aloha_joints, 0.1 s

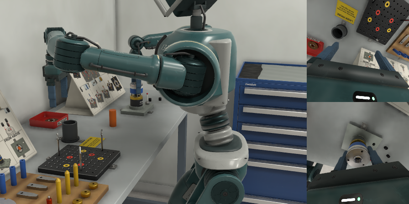R joints 75 103 -80 123 -90 84 -5, 288 -454 106, 0 -1 -100, 42 -91 1, 57. L joints 102 15 -94 82 -79 91 -113, 483 21 188, 0 0 -100, 0 100 0, 110. Torso joints 401. Base. Camera 28 1324 570, 10 -95 -28, -99 -10 1
[1.774, 0.262, -1.634, 1.439, -1.375, 1.587, -1.967, 1.00, 1.301, 1.803, -1.388, 2.146, -1.570, 1.472, -0.087, 0.52, 0.401, 0.000, 0.000, 0.000]

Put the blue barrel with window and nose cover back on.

[1.774, 0.262, -1.634, 1.440, -1.375, 1.587, -1.967, 1.00, 1.291, 1.801, -1.401, 2.145, -1.581, 1.453, -0.085, 0.43, 0.401, 0.000, 0.000, 0.000]
